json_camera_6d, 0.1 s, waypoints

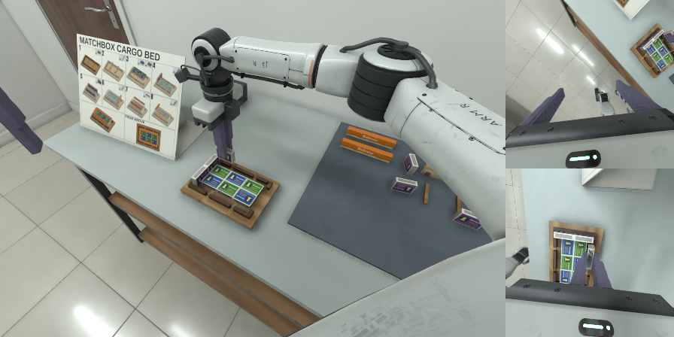R -74 -49 626, 0 67 75, 51 -64 57, 14. L -380 -17 314, 0 67 74, 93 -28 25, 128. Base. Head -22 48. Camera 529, 0 -67 -74
{"right": {"position": [-0.074, -0.049, 0.626], "rotation": [-0.860, -0.381, 0.341, 0.511, -0.642, 0.572], "gripper": 0.014}, "left": {"position": [-0.380, -0.017, 0.314], "rotation": [-0.376, -0.689, 0.619, 0.927, -0.281, 0.250], "gripper": 0.128}, "base": [0.000, 0.000, 0.000], "head": [-0.384, 0.839]}

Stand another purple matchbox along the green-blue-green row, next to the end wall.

{"right": {"position": [-0.074, -0.047, 0.629], "rotation": [-0.857, -0.382, 0.345, 0.515, -0.639, 0.572], "gripper": 0.012}, "left": {"position": [-0.379, -0.018, 0.314], "rotation": [-0.376, -0.689, 0.619, 0.927, -0.281, 0.250], "gripper": 0.128}, "base": [0.000, 0.000, 0.000], "head": [-0.386, 0.840]}
